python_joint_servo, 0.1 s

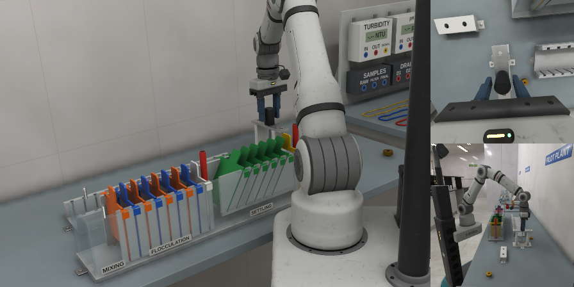R joints 77 33 90 0 57 -27, 191 -563 953, 0 1 -100, 76 65 0, 46. Torso joints 461. Base. Camera 138 931 1422, 14 -93 -35, -99 -13 -7
arm.servo_j([1.343, 0.575, 1.573, 0.001, 1.002, -0.477])
arm.gripper.move(0.046)
torso.move(0.461)
base.move(0.000, 0.000, 0.000)

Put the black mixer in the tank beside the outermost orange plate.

arm.servo_j([1.344, 0.573, 1.572, 0.001, 1.004, -0.477])
arm.gripper.move(0.006)
